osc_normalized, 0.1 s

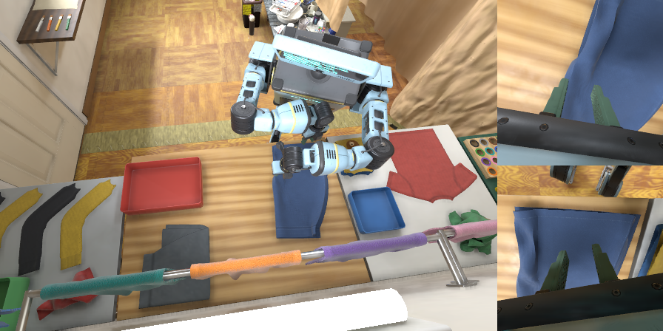R 291 44 899, -3 -4 -100, -60 80 -1, 36. L 486 -43 900, -16 -7 -98, -37 93 -1, 36. Base. Camera 932 -96 1835, -43 -9 -90, -25 97 2

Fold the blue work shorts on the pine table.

[0.000, 0.000, 0.000, 0.000, 0.000, 0.000, 0.34, 0.000, 0.000, 0.000, 0.000, 0.000, 0.000, 0.35, 0.045, -0.098, 0.060]
